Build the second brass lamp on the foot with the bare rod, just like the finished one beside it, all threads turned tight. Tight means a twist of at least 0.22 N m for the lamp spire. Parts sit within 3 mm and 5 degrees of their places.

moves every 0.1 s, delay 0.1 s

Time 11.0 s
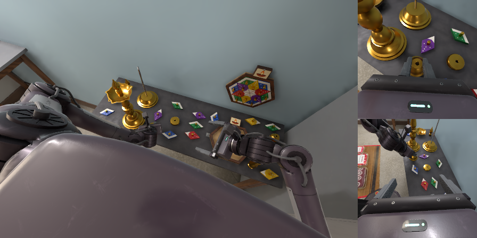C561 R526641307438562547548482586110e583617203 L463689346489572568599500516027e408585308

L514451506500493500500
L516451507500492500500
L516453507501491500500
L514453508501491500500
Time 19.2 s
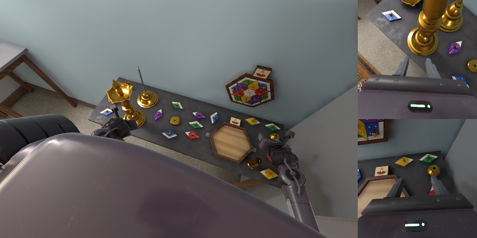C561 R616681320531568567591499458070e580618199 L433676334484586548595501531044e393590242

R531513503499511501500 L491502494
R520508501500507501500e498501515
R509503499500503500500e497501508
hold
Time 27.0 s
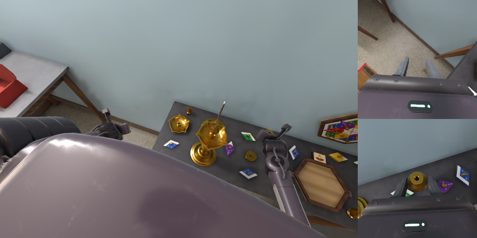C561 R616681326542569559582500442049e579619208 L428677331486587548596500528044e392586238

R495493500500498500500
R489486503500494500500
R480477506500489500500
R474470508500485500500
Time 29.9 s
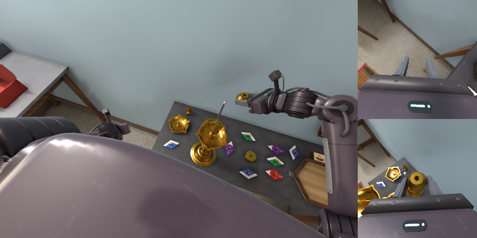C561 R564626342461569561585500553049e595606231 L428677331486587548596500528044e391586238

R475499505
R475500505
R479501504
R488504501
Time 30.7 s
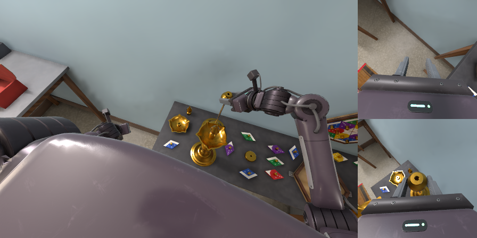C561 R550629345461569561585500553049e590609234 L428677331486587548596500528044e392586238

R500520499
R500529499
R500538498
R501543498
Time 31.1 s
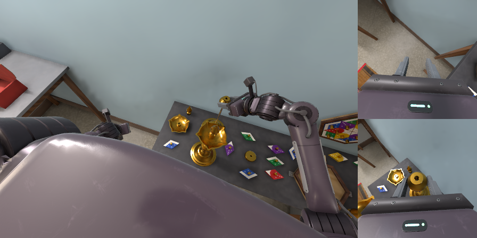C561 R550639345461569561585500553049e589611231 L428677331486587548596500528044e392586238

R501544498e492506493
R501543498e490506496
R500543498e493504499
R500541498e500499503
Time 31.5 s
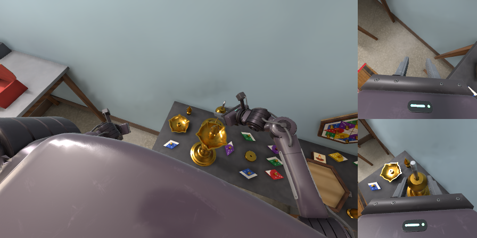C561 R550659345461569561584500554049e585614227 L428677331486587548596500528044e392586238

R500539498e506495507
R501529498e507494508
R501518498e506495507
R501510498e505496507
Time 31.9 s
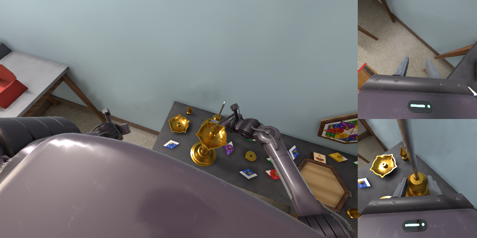C561 R550676345461569561585500553049e587613229 L428677331486587548596500528044e392586238

R501506499e504497506
R500503498
hold
hold
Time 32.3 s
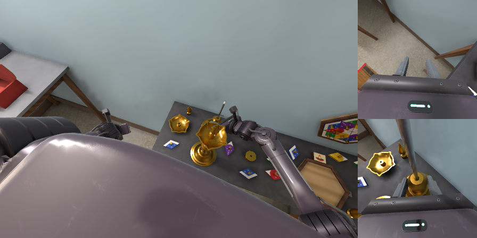C561 R550679345461569561585500553049e588611230 L428677331486587548596500528044e392586238

R500500498500499500529
hold
hold
hold
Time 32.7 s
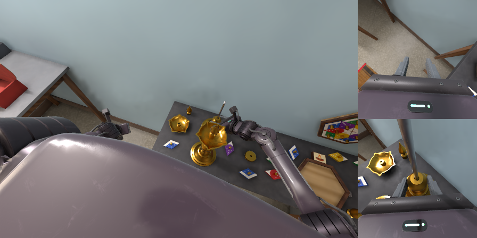C561 R550679345461569561584500554056e588611230 L428677331486587548596500528044e392586238

hold
hold
R502497497
R505492492
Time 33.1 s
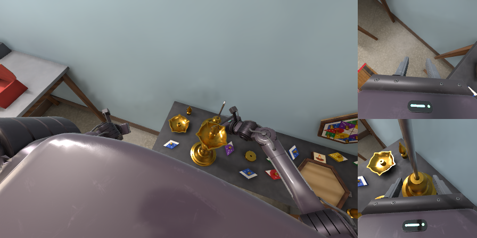C561 R550679345461569561584500554078e588611230 L428677331486587548596500528044e392586238

R511486483
R518481473
R526486467499503500500
R533499465497509499500
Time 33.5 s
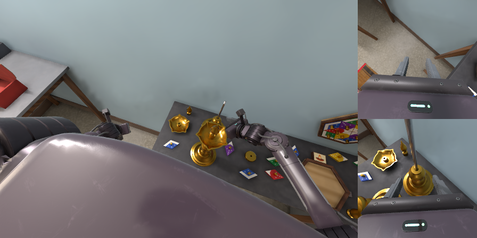C561 R557673337462569561585500553078e594610223 L428677331486587548596500528044e392586238

R536510465496513499500e508497464
R536515466495515499500
R535517468495517499500
R534517470495517499500
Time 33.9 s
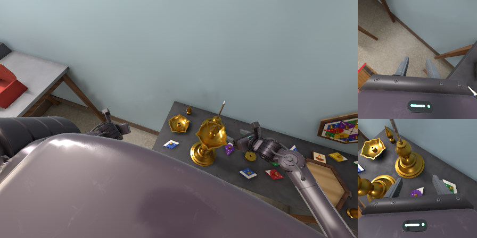C561 R572678322475574563594501535078e599608207 L428677331486587548596500528044e391586238

R534516469495517498500
R535516469495517498500
R533519469495516499500e498497480
R531524471495515499500
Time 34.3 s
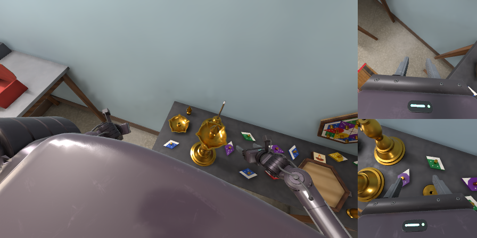C561 R587685309493579561599501510078e600605196 L428677331486587548596500528044e392586238

R524524476496511499500
R515519485498507499500
R507512492499504499500
R502505497
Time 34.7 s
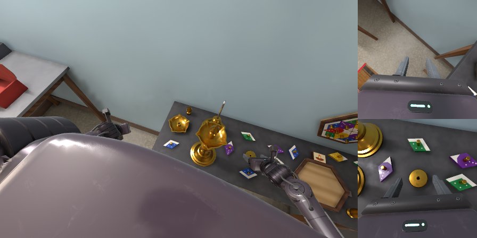C561 R596695300502582557600501495078e598605191 L428677331486587548596500528044e391586238

hold
R499499500
hold
hold
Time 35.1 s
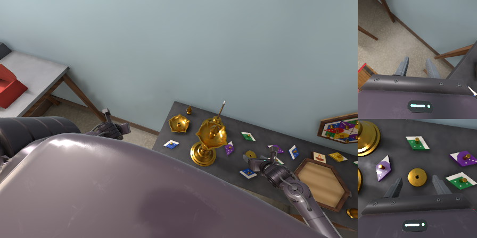C561 R596695300503582557600500494078e598605191 L428677331486587548596500528044e392586238

R500505503
R500511507
R500514509
R500513508
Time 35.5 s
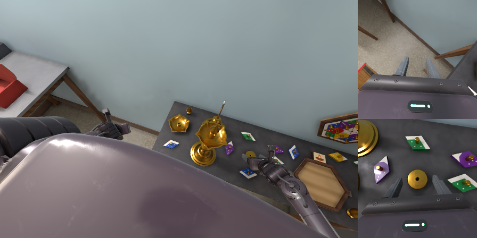C561 R596699302503582557600500495078e597607193 L428677331486587548596500528044e391586238

R500507504
hold
hold
hold
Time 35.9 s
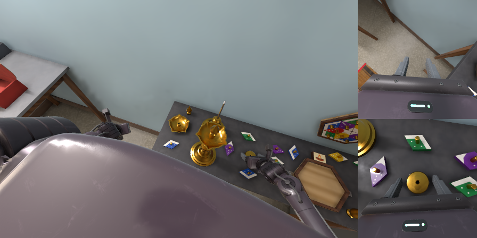C561 R596702304503582557600500495078e596609196 L428677331486587548596500528044e391586238

hold
R500500499500500500460
R500500500500500500460
R500499500500500500460
R500499499
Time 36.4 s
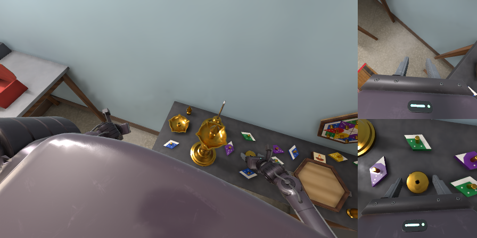C561 R596702304503582557600500495076e596609197 L428677331486587548596500528044e391586238

R500499499500500500460
R500500499500500500460
R500500499500500500490
R500500499500500500490
R500495499500500500490
R499488499
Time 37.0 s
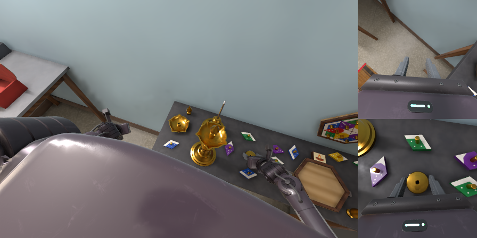C561 R596702304503582557600500495058e596609197 L428677331486587548596500528044e392586238

R496476504501499500500
R490463509501496500500e507494496
R484456514500493500500
R479456518500490500500
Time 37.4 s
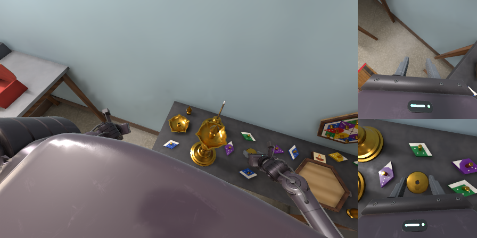C561 R594692306502582557600500497058e598606195 L428677331486587548596500528044e391586238

R476456522500488500500
R475457522500486500500
R475456521500485500500
R476456521500485501500e503500528
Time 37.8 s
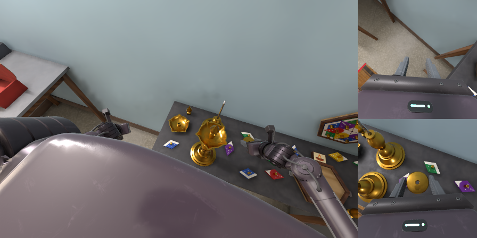C561 R584673315492582557599500515058e602604200 L428677331486587548596500528044e391586238

R475456521500484501500
R475457521500484500500
R475457520500485500500
R476457520500486500500
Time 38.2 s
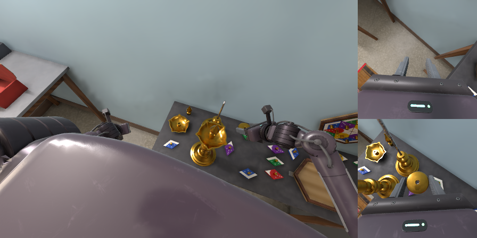C561 R574654325479582553593500537058e603604214 L428677331486587548596500528044e391586238

R476457520500487500500
R477458520500488500500e505480542
R481465516500491501500e510474535
R488475510500494501500e510477523
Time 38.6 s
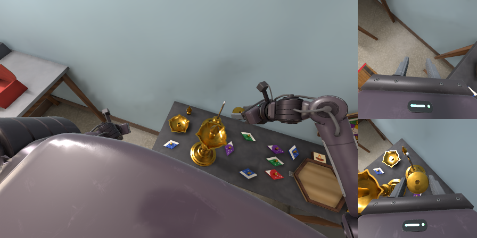C561 R563636334469582548583500555058e605598232 L428677331486587548596500528044e391586238

R493486504e506485512
R498493500
R500498499501500500500
hold
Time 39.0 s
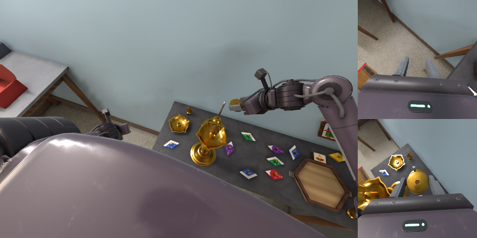C561 R559629337466582546580500560058e608591238 L428677330486587548596500528044e391586238

hold
R495499504e500495507
R489498509e499491514
R483498514e494493519
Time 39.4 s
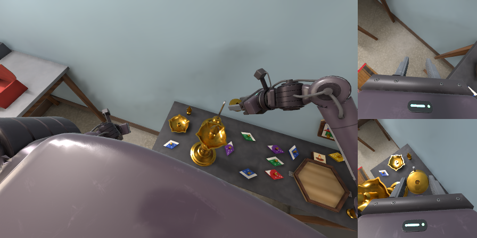C561 R558629338466582546580500560058e607590239 L428677331486587548596500528044e391586238

R481499516
R485503512
R491506507
R496507503
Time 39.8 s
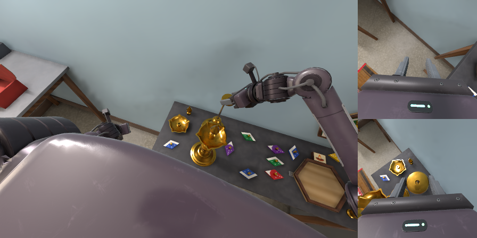C561 R551630344466582546580500560058e604589246 L428677331486587548596500528044e392586238

R499508499
R501510498
R501513498
R500523498
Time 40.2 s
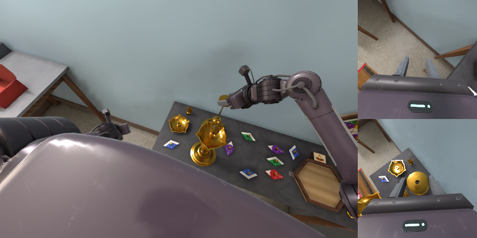C561 R550634345466582546580500560058e603590246 L428677331486587548596500528044e391586238

R500534499
R500541499
R501543498
R501544498
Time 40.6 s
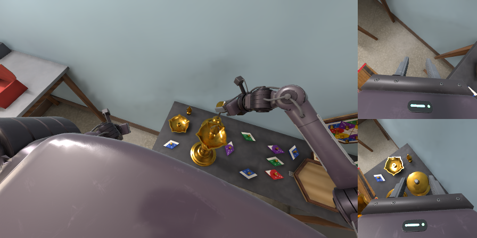C561 R550648346466582546580500560058e601594244 L428677331486587548596500528044e392586238

R500541498
R500531498
R501519498
R501511498
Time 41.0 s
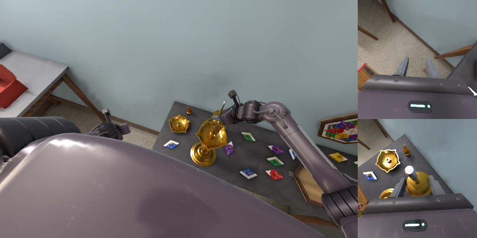C561 R550666345466582546580500560058e598598242 L428677331486587548596500528044e391586238

R501508498
R500504499
hold
hold
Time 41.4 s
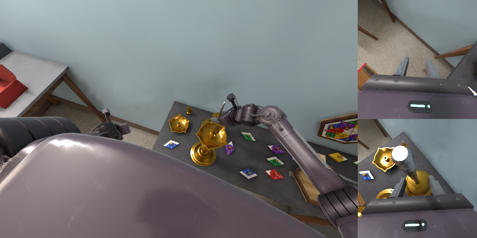C561 R550670346466582546580500560058e597599243 L428677331486587548596500528044e392586238

R501501498500500500517
hold
hold
hold
hold
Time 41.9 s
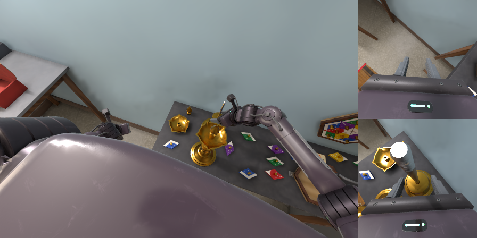C561 R550670345466582546580500560074e597599242 L428677331486587548596500528044e392586238

R500498499
R501497498
R504494494e502501496
R509489488e508500489
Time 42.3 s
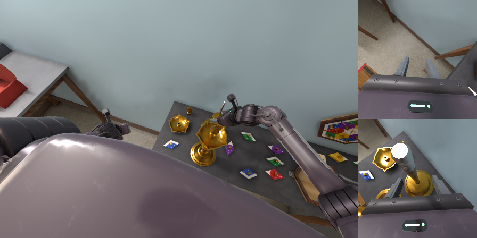C561 R550669345466582546580500560075e597599242 L428677331486587548596500528044e392586238

R516481479e516496481
R525474471500501500500e523492474
R533475468499505500500e524490468
R538480468499509501500
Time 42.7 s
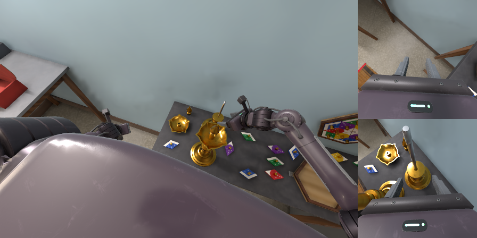C561 R559661335467582547581500558075e604598233 L428677331486587548596500528044e392586238

R541487469499512501500
R543493468499513500500
R545499468499514500500
R545504467499515501500
